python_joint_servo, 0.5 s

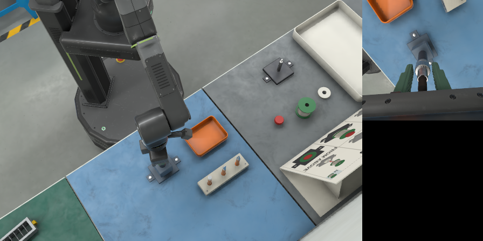R joints 57 49 71 0 60 103, 318 -523 139, 0 0 -100, 34 -94 0, 34. Torso joints 486. Camera 497 -907 1312, -10 39 -91, 99 15 -5
arm.servo_j([1.001, 0.853, 1.240, 0.000, 1.050, 1.789])
arm.gripper.move(0.034)
torso.move(0.486)

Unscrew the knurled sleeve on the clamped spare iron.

arm.servo_j([1.002, 0.853, 1.238, 0.002, 1.052, 0.674])
arm.gripper.move(0.012)
